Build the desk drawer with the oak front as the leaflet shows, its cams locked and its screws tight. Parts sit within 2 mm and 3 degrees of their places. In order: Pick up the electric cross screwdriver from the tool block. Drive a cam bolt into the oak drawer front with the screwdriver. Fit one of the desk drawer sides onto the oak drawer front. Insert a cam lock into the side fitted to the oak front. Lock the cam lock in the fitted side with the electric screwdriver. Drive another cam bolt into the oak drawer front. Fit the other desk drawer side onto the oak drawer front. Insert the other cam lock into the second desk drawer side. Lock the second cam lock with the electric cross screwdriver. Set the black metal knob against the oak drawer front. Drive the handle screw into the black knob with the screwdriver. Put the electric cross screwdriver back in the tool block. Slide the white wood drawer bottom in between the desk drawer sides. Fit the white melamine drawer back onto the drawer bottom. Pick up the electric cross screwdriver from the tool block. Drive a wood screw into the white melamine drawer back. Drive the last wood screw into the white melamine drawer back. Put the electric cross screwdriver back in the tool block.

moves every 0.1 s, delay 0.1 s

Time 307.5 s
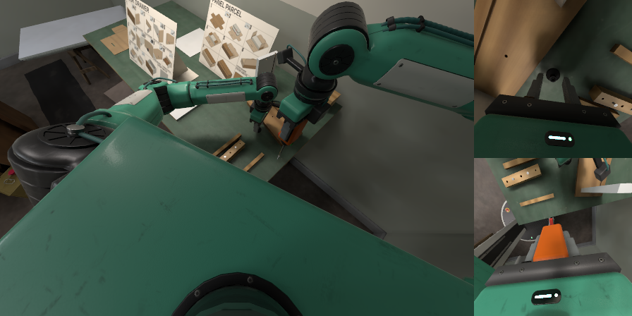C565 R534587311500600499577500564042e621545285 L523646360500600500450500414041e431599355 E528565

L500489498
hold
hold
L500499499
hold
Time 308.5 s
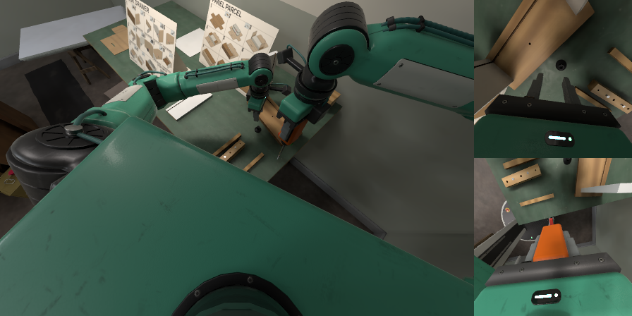C565 R534587311500600500577500564042e621545285 L521633366512599507466511406041e425595356 E528565

R495498521 L491492532505472475500
R491498537 L492491530503472473500
R488498549 L493490530501473472500
R487498555 L492490531499475470500
R487498557 L490489533497477469500
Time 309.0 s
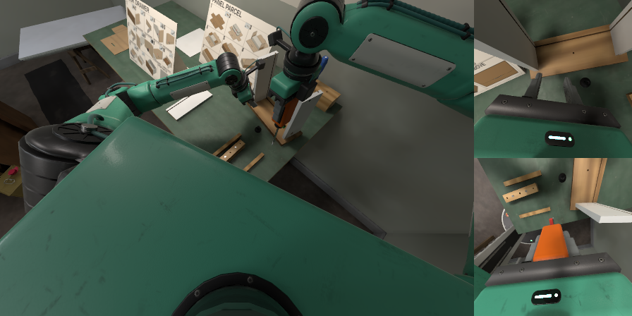C565 R530587329500600499577501564042e615545290 L517629383548583528525518405046e404599345 E528565

R486498557 L494493531497481473500
R487497557502500500500 L503501525498488482500
R490501548 L508506515499494491500
R494508531e478500510 L506504506
R497510514
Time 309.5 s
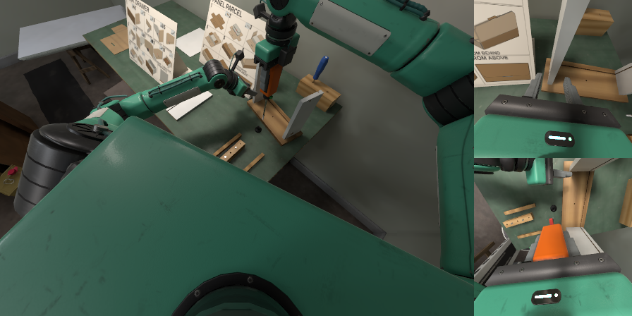C565 R523588358500600499577500564042e597545300 L517629396566564539551500414046e396604336 E528565

L500497497500500500500
R500499499
hold
hold
hold
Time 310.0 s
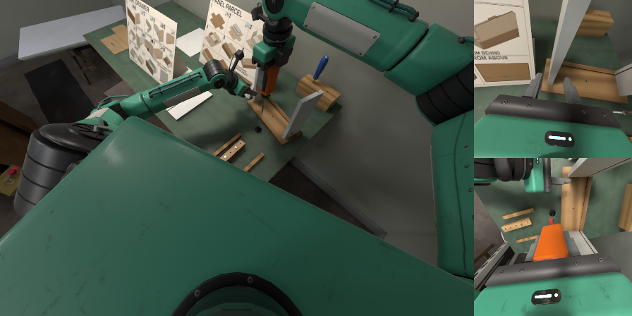C565 R523590360500600500577500564042e595545302 L517629397566564539551500414046e396605336 E528565

L510506505
L519513510
L520515510
L515513507
L512510506
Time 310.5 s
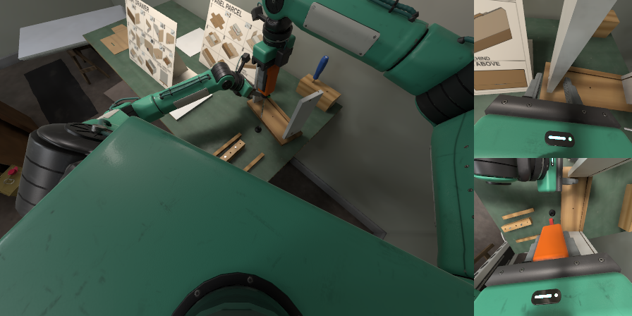C565 R522590360500600500577500564042e594545301 L523634401566564539551500414046e403608338 E528565

L510508504
L506504502
L502501500
hold
L500499498500500500460
